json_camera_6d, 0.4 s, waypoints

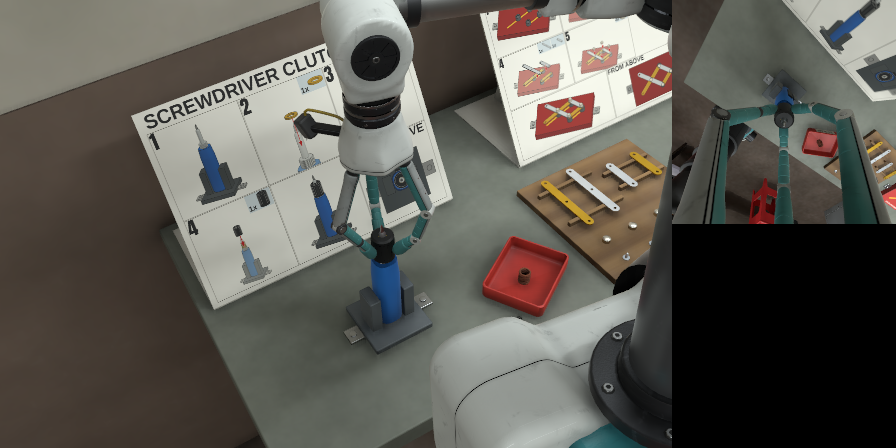R 58 24 887, 10 69 71, 78 -50 38, 24, tips 0 -18 199, 16 9 199, -16 9 199. Camera 816, -10 -69 -71
{"arm": {"position": [0.058, 0.024, 0.887], "rotation": [-0.621, -0.518, 0.589, 0.778, -0.501, 0.379], "gripper": 0.024, "thumb": [0.000, -0.018, 0.199], "index": [0.016, 0.009, 0.199], "middle": [-0.016, 0.009, 0.199]}}

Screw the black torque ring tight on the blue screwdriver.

{"arm": {"position": [0.059, 0.023, 0.888], "rotation": [0.300, -0.704, 0.644, 0.948, 0.147, -0.281], "gripper": 0.009, "thumb": [0.000, -0.004, 0.195], "index": [0.001, 0.003, 0.194], "middle": [-0.001, -0.002, 0.193]}}
